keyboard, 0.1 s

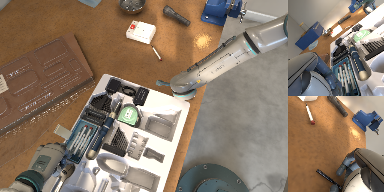R 150 737 404, 1 100 0, 40 0 92, 7, tips 17 29 104, 18 66 105, 7 36 87, -9 31 78, -18 32 70. L -253 617 90, 3 99 17, -20 17 -96, 0, tips 22 -45 80, 18 -50 119, 6 -36 86, -9 -32 78, -20 -32 71. Camera 738, -2 90 44, 100 2 0

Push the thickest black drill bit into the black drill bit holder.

R> f2
